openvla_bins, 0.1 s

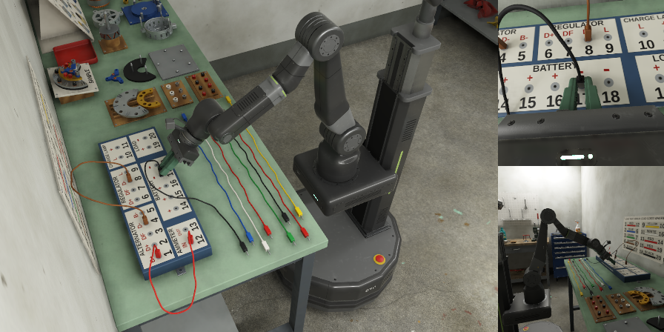R -255 9 1462, -65 69 32, -41 -67 62, 11. Base. Camera 1146, -1 -67 -74

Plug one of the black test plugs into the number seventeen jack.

128 125 125 127 127 129 0 128 128 128
